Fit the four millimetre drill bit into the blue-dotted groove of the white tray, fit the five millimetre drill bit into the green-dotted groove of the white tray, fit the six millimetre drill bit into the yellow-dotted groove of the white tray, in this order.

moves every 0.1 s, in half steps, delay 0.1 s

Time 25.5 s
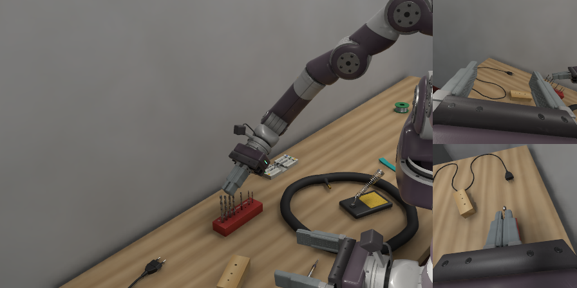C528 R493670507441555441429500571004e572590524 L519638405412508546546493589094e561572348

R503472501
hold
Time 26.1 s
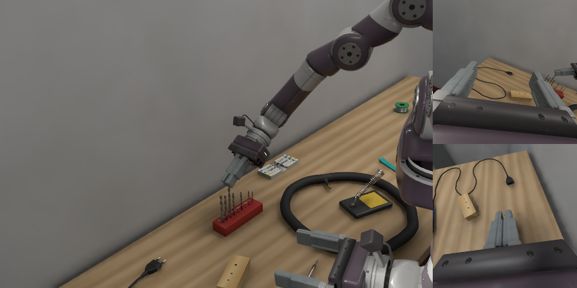C528 R492666507441555441429500570004e572585524 L519638405412508546546493589094e561572348

R496464558508502494500
R512464579515502490500e512462528
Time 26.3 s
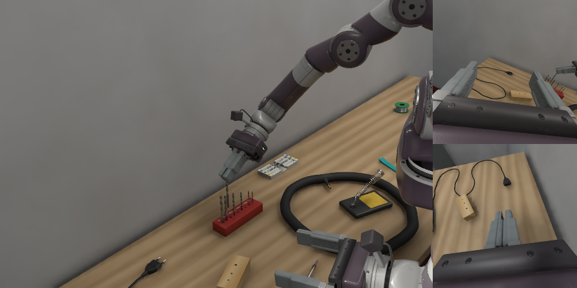C528 R491662512441556441429499571004e572584526 L519638405412508546546493589094e561572348

R533468595518502486500
R552474601521502485500
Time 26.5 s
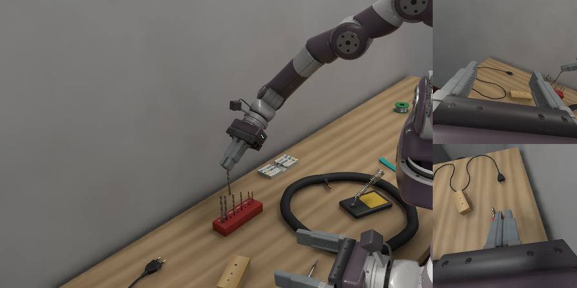C528 R493659521443561445430498571004e573579528 L519638405412508546546493589094e561572348

R566484601522502482500
R572492600522502482500
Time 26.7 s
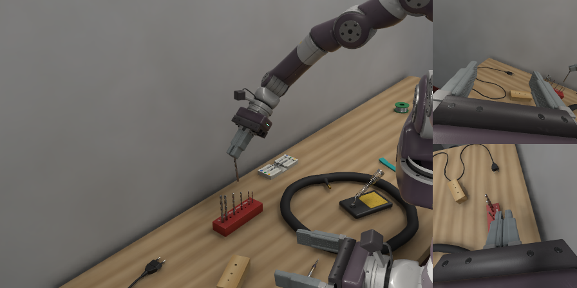C528 R499656531446568451430496572004e575574532 L519638405412507546546493589094e561572348

R577498597522502482500
R581504596523502484500
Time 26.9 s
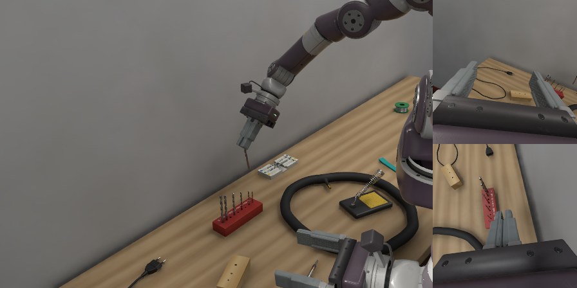C528 R506656541450575457431495572004e578569536 L519638405412507546546493589094e561572348

R582510593523504484500
R583518592524504481500
